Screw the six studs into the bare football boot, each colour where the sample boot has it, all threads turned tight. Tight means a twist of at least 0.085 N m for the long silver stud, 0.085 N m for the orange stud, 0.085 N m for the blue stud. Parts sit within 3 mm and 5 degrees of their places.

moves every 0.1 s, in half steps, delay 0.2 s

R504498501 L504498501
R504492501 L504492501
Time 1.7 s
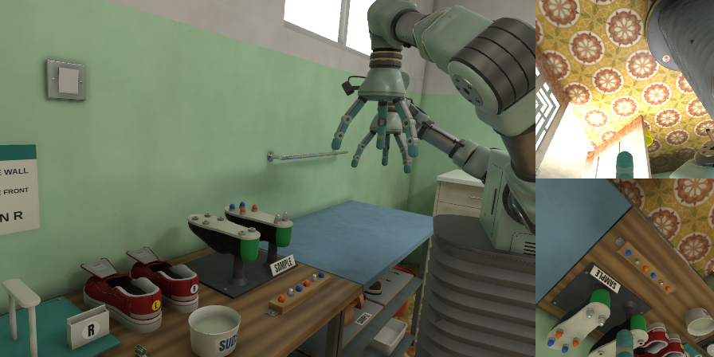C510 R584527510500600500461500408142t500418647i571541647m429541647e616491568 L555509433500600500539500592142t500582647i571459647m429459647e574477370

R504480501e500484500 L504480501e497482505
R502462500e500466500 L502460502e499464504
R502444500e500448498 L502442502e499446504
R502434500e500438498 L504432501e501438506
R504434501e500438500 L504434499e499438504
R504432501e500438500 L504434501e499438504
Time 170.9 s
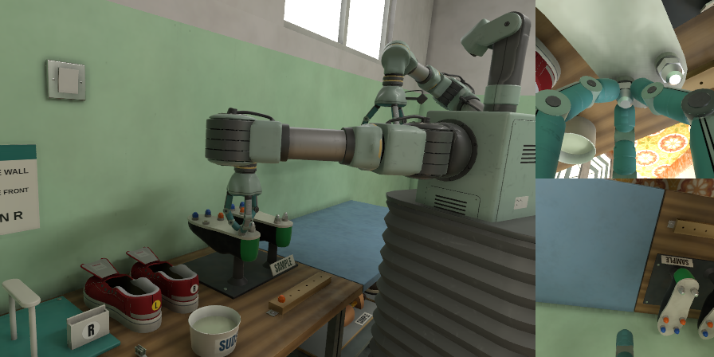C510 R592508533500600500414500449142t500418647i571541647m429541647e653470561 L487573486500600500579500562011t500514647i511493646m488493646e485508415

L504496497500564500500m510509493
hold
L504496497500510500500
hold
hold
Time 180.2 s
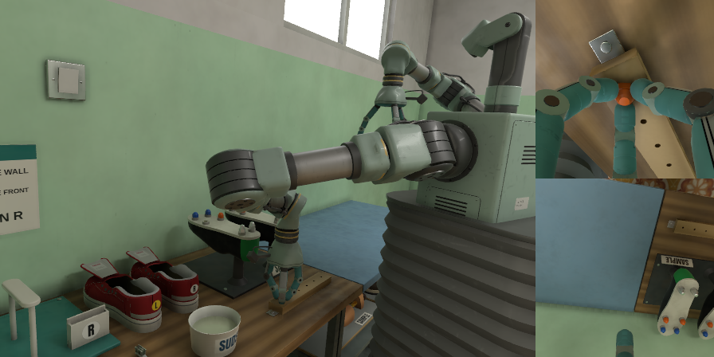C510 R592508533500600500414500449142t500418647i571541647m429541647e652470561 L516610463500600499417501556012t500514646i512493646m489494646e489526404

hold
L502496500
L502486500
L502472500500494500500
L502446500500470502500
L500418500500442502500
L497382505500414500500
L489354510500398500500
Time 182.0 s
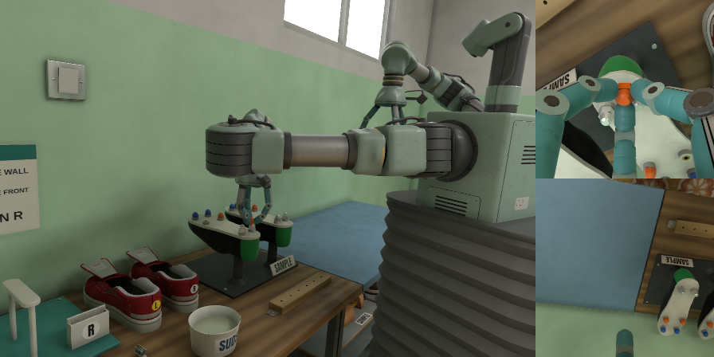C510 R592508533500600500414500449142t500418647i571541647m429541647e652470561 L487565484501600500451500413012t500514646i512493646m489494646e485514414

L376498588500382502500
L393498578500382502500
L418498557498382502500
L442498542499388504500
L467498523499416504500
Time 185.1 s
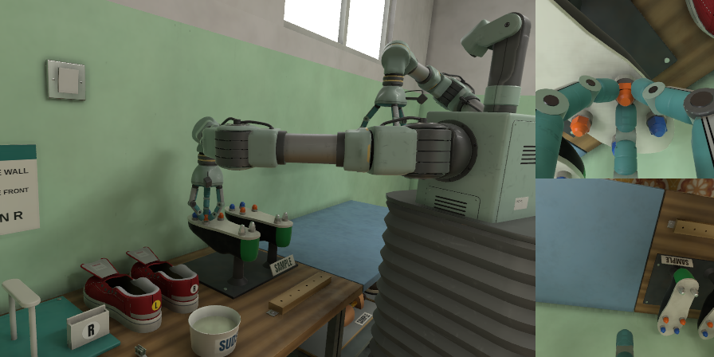C510 R592508533500600500414500449142t500418647i571541647m429541647e653470561 L459572505500600500411500454011t500515646i512494645m488495646e486513439

L506498497500656500500
L506498497500654500500
L506498497500654500500
L506498497500654500500
L504498497500656500500
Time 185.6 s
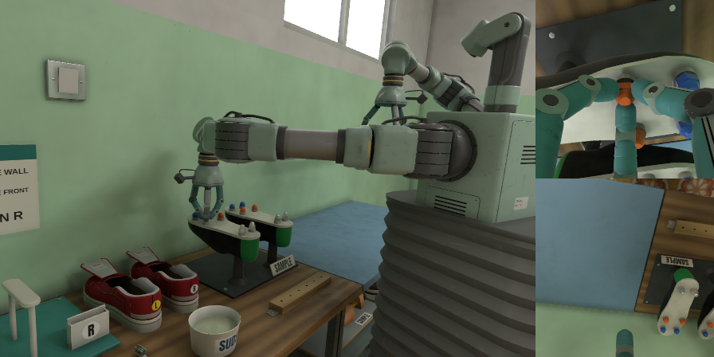C510 R592508533500600500414500449142t500418647i571541647m429541647e653470561 L459572504500600500415500553012t500515646i513494645m489494646e486510438

L504498497500656500500
L504498497500656500500
L504498497500654500500
L502498498500654500500
L502498498500654500500
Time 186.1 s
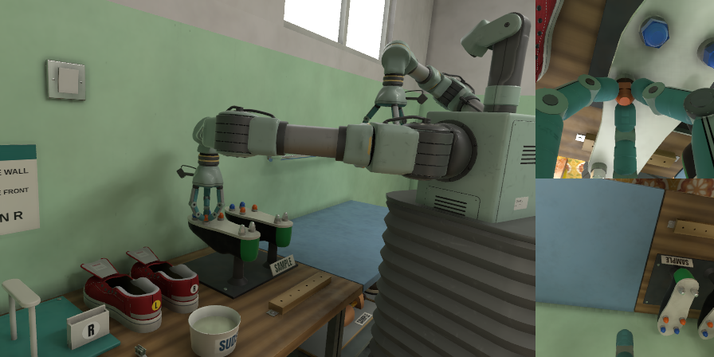C510 R592508533500600500414500449142t500418647i571541647m429541647e653470561 L459572504500600500512500599012t500514646i513493646m489494646e486507438

L502498498500656500500
L502498498500656500500
L502498498500656500500
L502498500500656500500
L502498500500656500500
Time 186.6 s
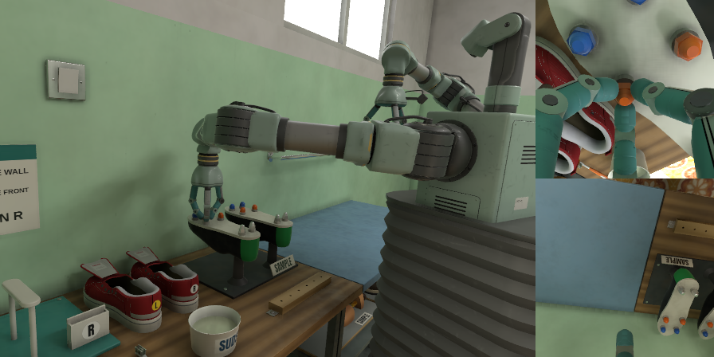C510 R592508533500600500414500449142t500418647i571541647m429541647e653470561 L459572504500600500587500549012t500514646i513493646m489494646e486505438

L502498500500648500500
L502498500500608500500
L504498499500564500500
L504498499
hold
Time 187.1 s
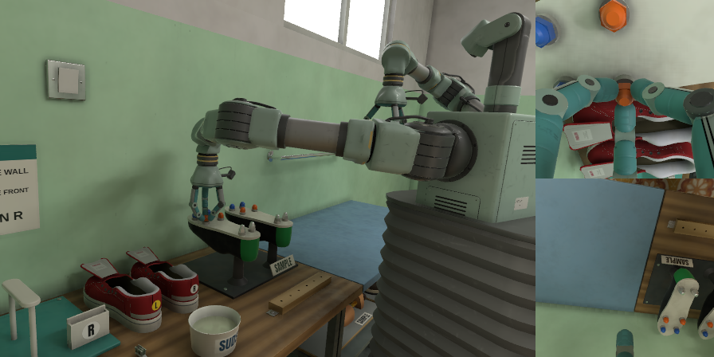C510 R592508533500600500414500449142t500418647i571541647m429541647e653470561 L459572504500600500594500465012t500514646i513493645m489494646e486503439

hold
hold
L504498499500492500500t500493497i494505497m507505496
L504498499500478500500t500498499i498502499m502502499
L506498499500440502500t500501500i501500500m499500500
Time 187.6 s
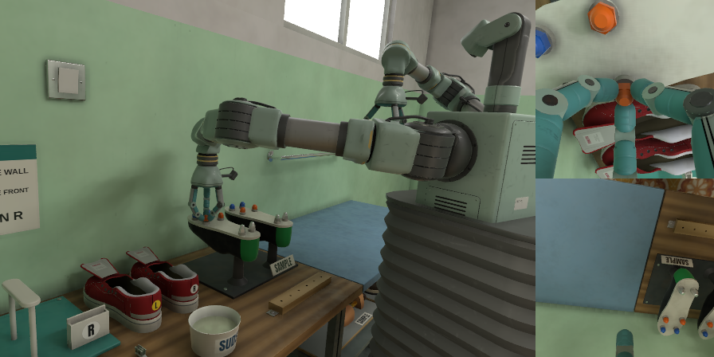C510 R592508533500600500414500449142t500418647i571541647m429541647e653470561 L459572504501600500594500465012t500514646i513493646m488494646e486503439

L506498499500400502500t500502500i502499500m498499500
L506498499500368500500t500503500i503498500m497499500
L504498499500352500500t500504500m497499500
L504496497500348500500t500503500i502498500
L504496497500346500500
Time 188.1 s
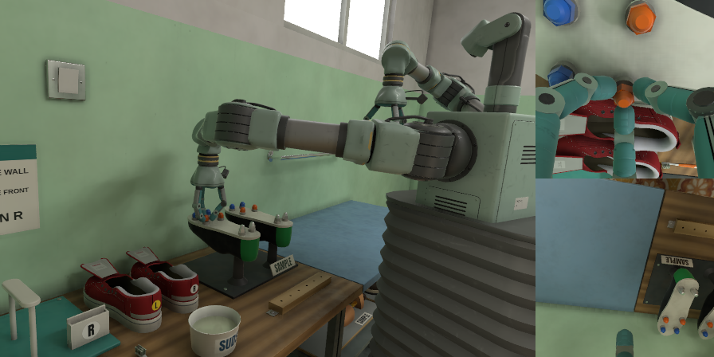C510 R592508533500600500414500449142t500418647i571541647m429541647e653470561 L459573504500600500597500525019t500517646i516492646m485491646e486504439

L504494497500346502500t500501500m498499500
L504496499500344502500
L504496499500344500500t500501500m498499500
L504496499500344500500m499499500
L502496500500344500500i501499500
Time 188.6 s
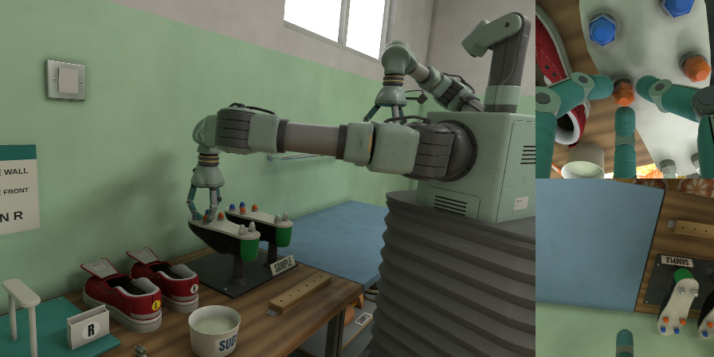C510 R592508533500600500414500449142t500418647i571541647m429541647e653470561 L460572504500600500519500598023t500520646i517490646m483490646e486507438

L504498499500344500500i501499501
L504496499500344500500
L504496499500344500500
L504496499498344500500
L502496500498344500500
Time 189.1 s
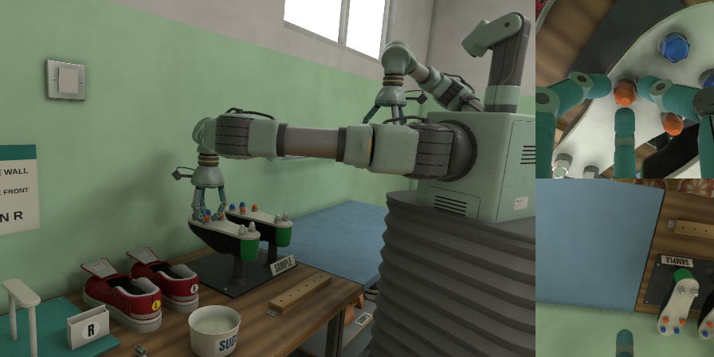C510 R592508533500600500414500449142t500418647i571541647m429541647e653470561 L460573504500600500432500573025t500520646i518489647m483490646e486509438

L504498499498346500500
L502496500500346500500
L504498499500346502500
L502496500500344502500
L504496499500344500500
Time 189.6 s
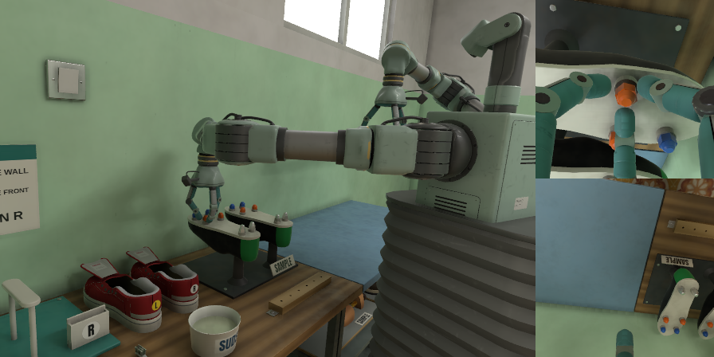C510 R592508533500600500414500449142t500418647i571541647m429541647e653470561 L459572505500600500405500469025t500520646i518489647m483490646e486512439

L502496500500344500500
L504496499500344500500
L502496500500344500500
L502496498500344500500
L502498498500352500500
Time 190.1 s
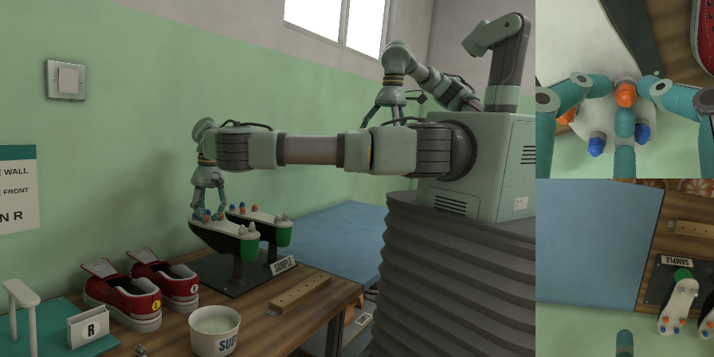C510 R592508533500600500414500449142t500418647i571541647m429541647e653470561 L459572505500600500469500405025t500520646i518489647m483490646e486516439

L504498497500390500500
hold
L504496499
hold
hold
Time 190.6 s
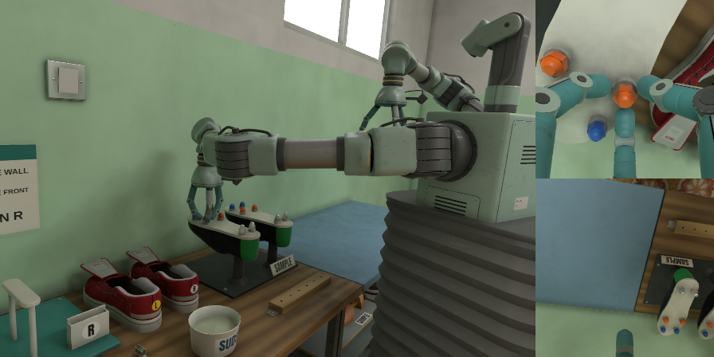C510 R592508533500600500414500449142t500418647i571541647m429541647e653470561 L459573504500600500535500406025t500520646i518489647m483490646e486519439

hold
L504496499500506500500t500497501i496502500m503502501
L502496500500514500500t500496501i495503500m504502501
L502496500500528500500t500496500m504502500
L504496499500546500500t500494500i495503500m506503500
L504496499500582500500t500494500i495503500m506503500
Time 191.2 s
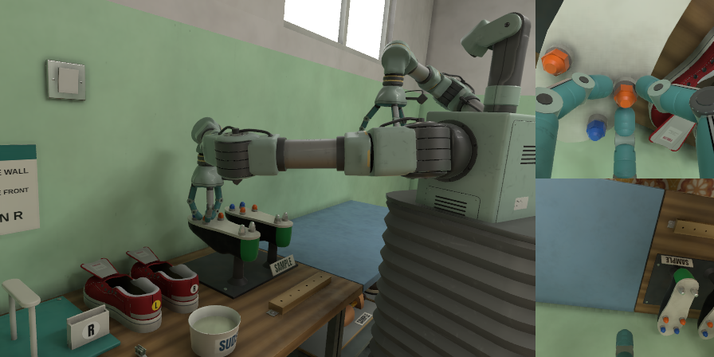C510 R592508533500600500414500449142t500418647i571541647m429541647e653470561 L459572505501600500532500405019t500517647i515491647m485491647e486518439

L504496499500616500500t500499500i495503500m503502500
L504498499500642500500t500497498i497502498m504502497
L504498499500654500500t500493496i493505495m509505494
L504498499500658500500t500489495i489507493m514507492
L504496499500660500500t500488495i488507493m515507492
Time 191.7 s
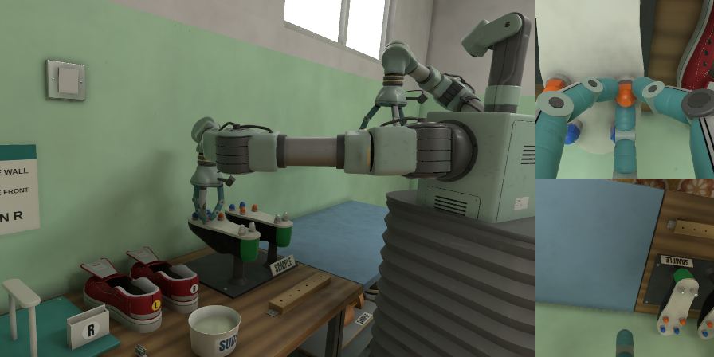C510 R592508533500600500414500449142t500418647i571541647m429541647e653470561 L459572505501600500469500405013t500515647i511493647m487493648e486515439

L506496499502660500500
L506496499502662500500i488507493
L506496499502662500500m513507493
L506496499500662500500
L506496499500662500500
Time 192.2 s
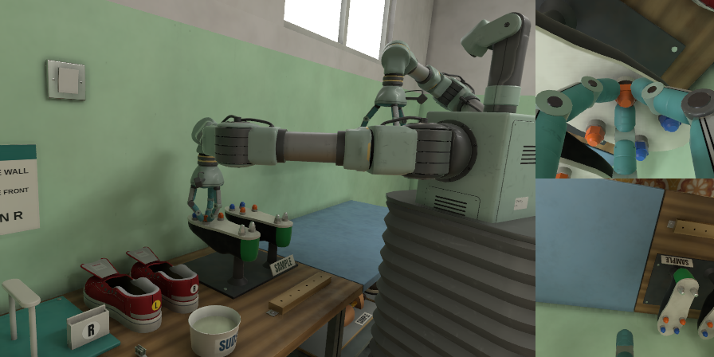C510 R592508533500600500414500449142t500418647i571541647m429541647e653470561 L459573504500600500402500481011t500514647i511494647m488493647e486512439

L506496499500662500500
L506496499500662500500
L506496497500662500500
L506496497500662500500
L506496497500662500500
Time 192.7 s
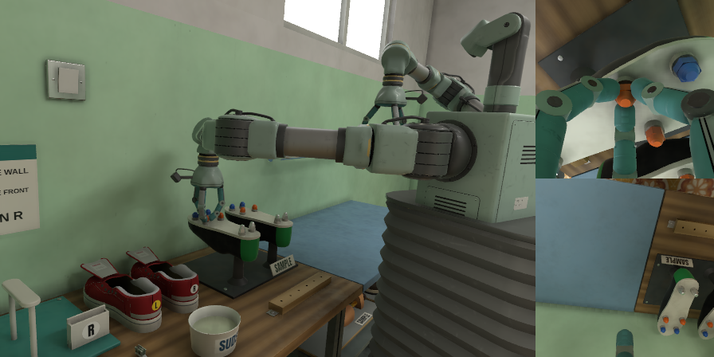C510 R592508533500600500414500449142t500418647i571541647m429541647e653470561 L459573504500600499437500577011t500514647i512494647m488493647e486509438

L506496497500662498500
L506496497500662498500
L504496499500660498500
L504496499500660500500
L504496499500660500500
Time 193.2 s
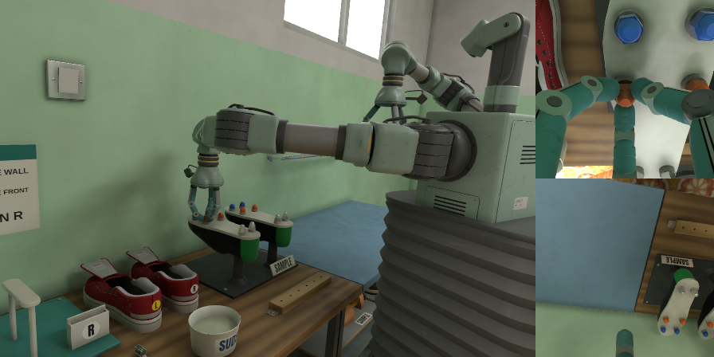C510 R592508533500600500414500449142t500418647i571541647m429541647e653470561 L459573504500600500548500588011t500514647i512493647m489493647e486506438

L504496497500662500500
L504496497500662500500
L504496499500654500500
L504496499500614500500
L504496499500568500500
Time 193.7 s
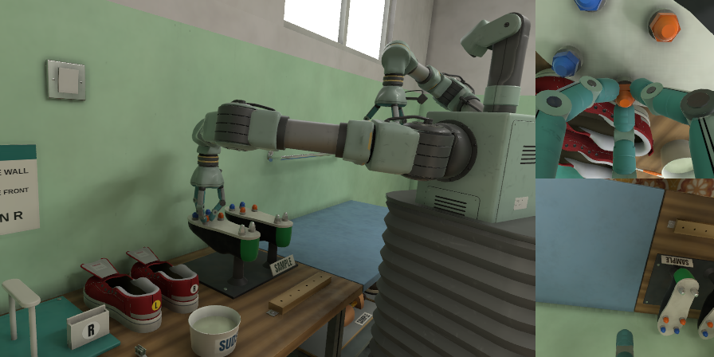C510 R592508533500600500414500449142t500418647i571541647m429541647e653470561 L459573504500600500599500510011t500514647i512493647m488493647e486504439

Lt500491496i489507494m510508494
Lt500493496i491506495m509507495
hold
L504496497
L504496497500498500500t500494497i493505496m507505496
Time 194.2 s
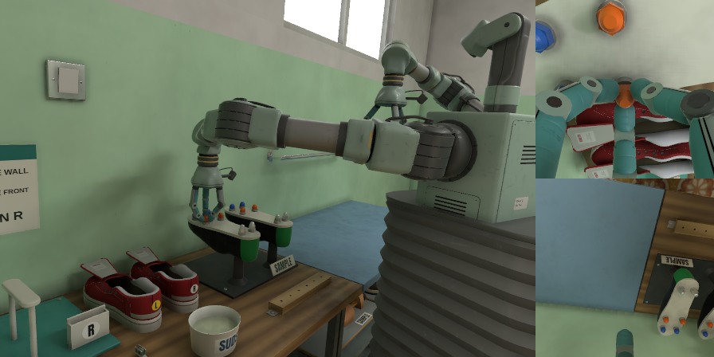C510 R592508533500600500414500449142t500418647i571541647m429541647e653470561 L459573504500600500596500471012t500514647i511493647m488493647e486503439

L504496497500492500500t500498499i498502499m502502499
L504496497500478500500t500501500i501500500m499500500
L504496497500440500500t500502500i502499500m498499500
L506496497500398500500t500503500i503498500m497498500
L506496497500366500500t500504500i503498500m496498500
L504496497500352500500t500504500i504497500m496498500
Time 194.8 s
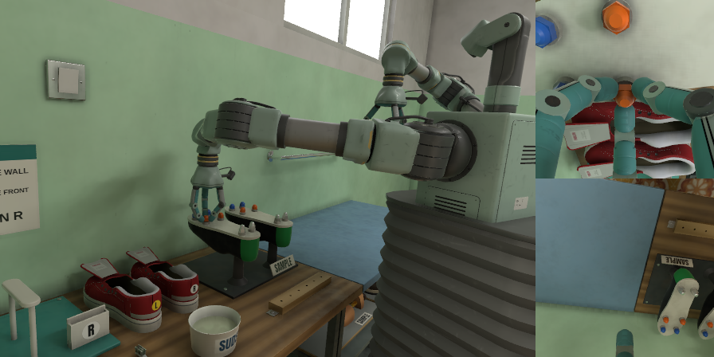C510 R592508533500600500414500449142t500418647i571541647m429541647e653470561 L459573504500600500600500496017t500516647i514492647m486492647e486504439

L502496498500346500500t500503500i504497499
L504498499500344500500i502498499
L504496499500342500500i501500500
L504496499500342502500m500500499
L504496499500342500500
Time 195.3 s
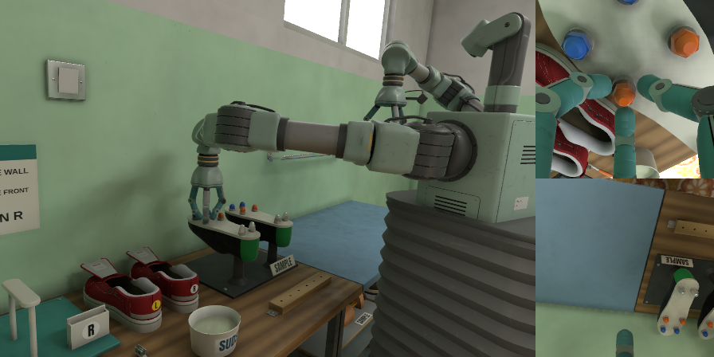C510 R592508533500600500414500449142t500418647i571541647m429541647e653470561 L459573504500600500565500576025t500520647i518489646m482490647e486506438

L504496499500342500500
L504496499500342500500
L504498497498342500500
L504496499498342500500
L504496499498342500500
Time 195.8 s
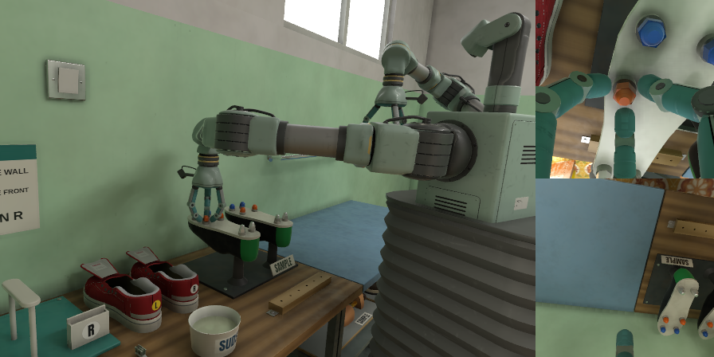C510 R592508533500600500414500449142t500418647i571541647m429541647e653470561 L459573504500600500457500590025t500520647i518490647m482490646e486508438

L504496499500342500500
L504496499500342502500
L504498499500342500500
L502496500500342500500
L502498500500342500500
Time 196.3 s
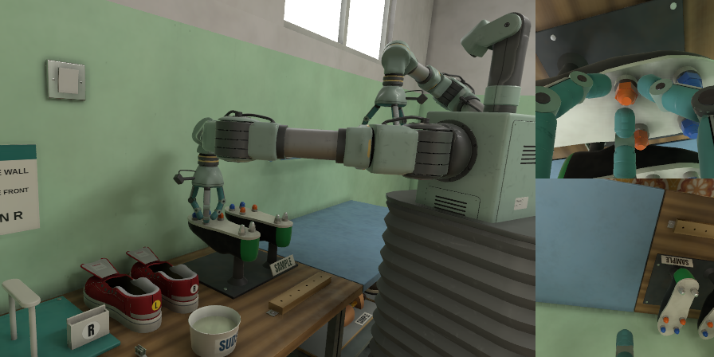C510 R592508533500600500414500449142t500418647i571541647m429541647e653470561 L460573504500600500400500507025t500520647i518490647m482490646e486511438

L502496500500342500500
L504496499498342500500
L502496500500342500500
L504496499500342500500
L502496498500342500500
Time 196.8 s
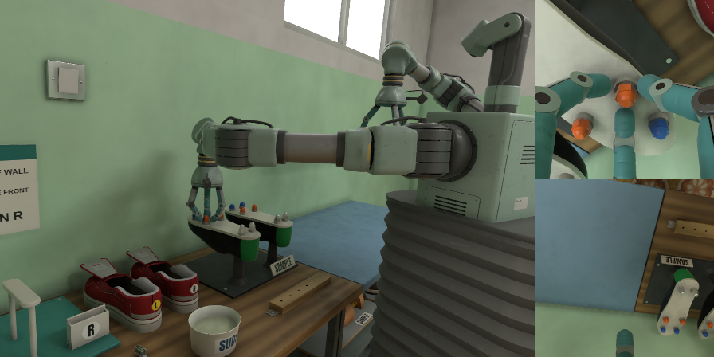C510 R592508533500600500414500449142t500418647i571541647m429541647e653470561 L459573504501600500445500417025t500520647i518490647m482490646e486515439

L504496497500342500500
L502496498500350500500
L504498499500388500500
hold
hold
